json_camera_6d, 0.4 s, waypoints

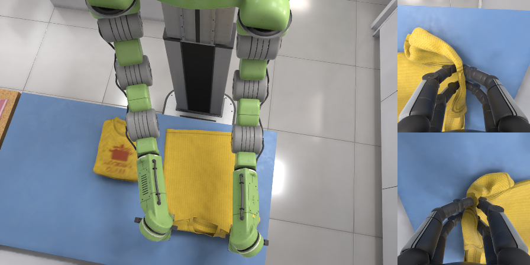R -122 346 1099, 1 33 95, 18 -93 32, 0, tips 20 10 139, 18 18 152, -18 6 147, -18 -7 149. L 135 384 1085, 0 32 95, -17 93 -32, 0, tips 18 1 146, 18 -13 148, -18 -7 149, -18 6 146. Base. Camera 2000, -1 -30 -95
{"right": {"position": [-0.122, 0.346, 1.099], "rotation": [-0.984, -0.164, 0.065, 0.176, -0.931, 0.320], "gripper": 0.000, "thumb": [0.020, 0.010, 0.139], "index": [0.018, 0.018, 0.152], "middle": [-0.018, 0.006, 0.147], "ring": [-0.018, -0.007, 0.149]}, "left": {"position": [0.135, 0.384, 1.085], "rotation": [0.986, 0.160, -0.050, -0.168, 0.933, -0.318], "gripper": 0.000, "thumb": [0.018, 0.001, 0.146], "index": [0.018, -0.013, 0.148], "middle": [-0.018, -0.007, 0.149], "ring": [-0.018, 0.006, 0.146]}, "base": [0.000, 0.000, 0.000]}

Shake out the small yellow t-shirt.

{"right": {"position": [-0.123, 0.368, 1.120], "rotation": [-0.986, -0.158, 0.057, 0.167, -0.940, 0.299], "gripper": 0.000, "thumb": [0.018, 0.018, 0.135], "index": [0.018, -0.032, 0.121], "middle": [-0.018, -0.030, 0.124], "ring": [-0.018, 0.031, 0.123]}, "left": {"position": [0.133, 0.406, 1.106], "rotation": [0.986, 0.155, -0.060, -0.166, 0.941, -0.294], "gripper": 0.000, "thumb": [0.018, -0.023, 0.131], "index": [0.018, 0.026, 0.124], "middle": [-0.018, 0.033, 0.122], "ring": [-0.018, -0.026, 0.125]}, "base": [0.000, 0.000, 0.000]}
